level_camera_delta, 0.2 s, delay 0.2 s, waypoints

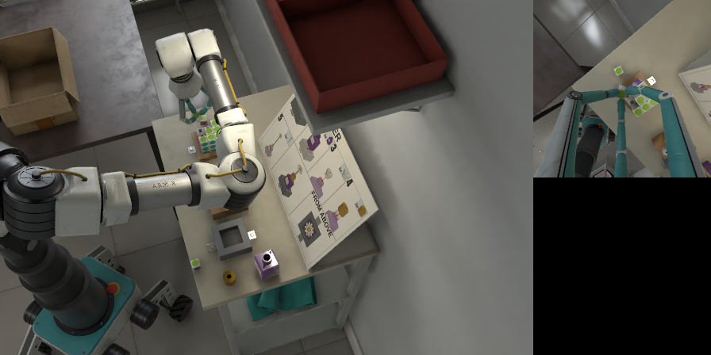R -208 1280 917, 5 99 12, 65 6 -76, 13, tips 0 -11 198, 12 5 199, -14 6 199. Camera 1389, -1 87 49, 100 1 0

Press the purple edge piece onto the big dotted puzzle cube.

R527495487488543508487t500505499i489495496m511495496
